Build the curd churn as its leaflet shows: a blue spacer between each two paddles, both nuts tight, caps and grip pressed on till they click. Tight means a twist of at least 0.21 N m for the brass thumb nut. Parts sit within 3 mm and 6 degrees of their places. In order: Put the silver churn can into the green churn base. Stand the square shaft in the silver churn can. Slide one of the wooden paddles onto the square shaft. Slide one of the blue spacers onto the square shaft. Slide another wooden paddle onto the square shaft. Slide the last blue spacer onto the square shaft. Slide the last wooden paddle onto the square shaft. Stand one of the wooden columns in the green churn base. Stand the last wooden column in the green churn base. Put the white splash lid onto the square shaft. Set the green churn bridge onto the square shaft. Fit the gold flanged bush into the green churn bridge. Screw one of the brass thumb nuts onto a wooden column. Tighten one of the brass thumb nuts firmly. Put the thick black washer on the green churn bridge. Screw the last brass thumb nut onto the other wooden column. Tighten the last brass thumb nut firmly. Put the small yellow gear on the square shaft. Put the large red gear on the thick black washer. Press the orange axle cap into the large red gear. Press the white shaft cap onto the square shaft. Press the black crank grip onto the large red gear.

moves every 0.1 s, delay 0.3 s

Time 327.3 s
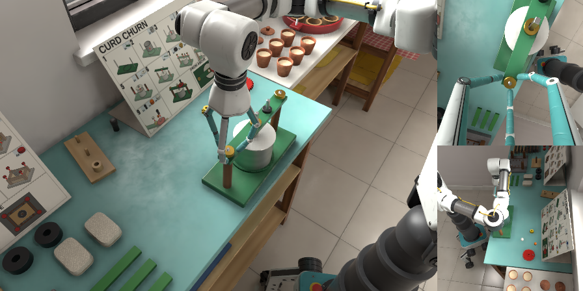C550 R508647370500600500576500435038t500474699i522512700m478513700e551589446

R501499499500433500500
R500499499500433500500
R501499499500434500500
R501499499500435500500
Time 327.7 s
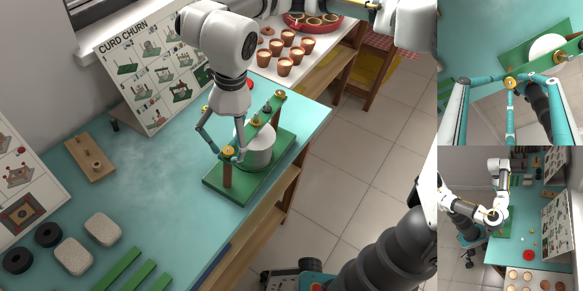C550 R508647370500600500599500512038t500474699i522512700m478513700e550587446

R501499498500442500500
R501498498500452500500
R501498498500468500500
hold
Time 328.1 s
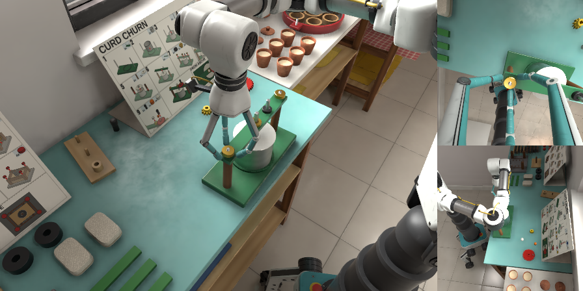C550 R508647370500600500573500568038t500474699i522512700m478513700e550586446

R501499499
hold
hold
hold
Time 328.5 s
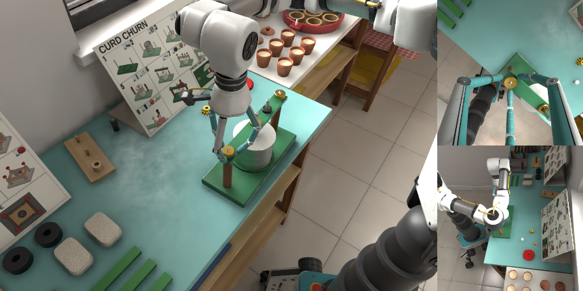C550 R508646370500600501539500592038t500474699i522512700m478513700e550585446

Rt500502500i497499500m503498500
Rt500504500i495498500m505497500
Rt500504500
Rt500504500i496497500m505497500
Rt500504500i495497500m505497500
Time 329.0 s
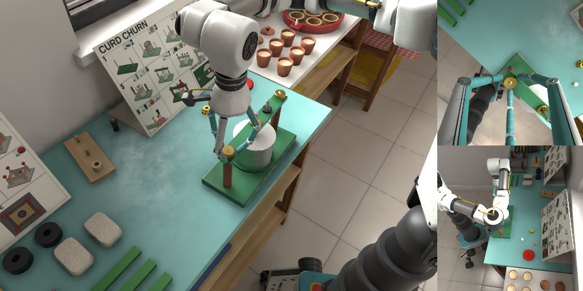C550 R508647370500600500537500593035t500476699i520512700m480512700e550585446

Rt500504501i499500500m501500500
Rt500505499i492496497m508496497
Rt500515494i479488491m521488491
Rt500524490i468481485m533481485
Rt500526490i466479483m535480483
R501498499500502500500t500525490
